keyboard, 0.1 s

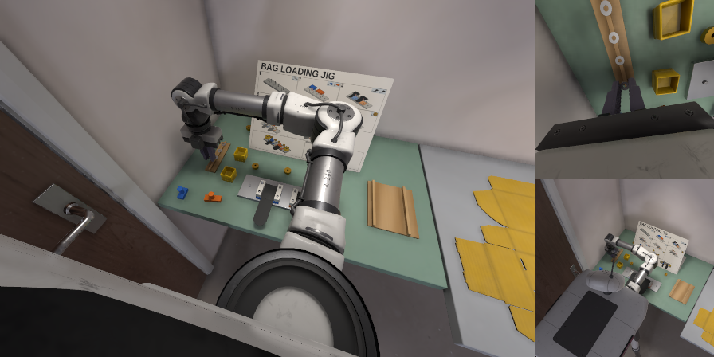R -199 497 459, -1 100 0, 96 1 -27, 15. Base. Camera 1376, 0 81 59, 100 0 0

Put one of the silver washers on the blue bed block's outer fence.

> d10 r6 s6 x15
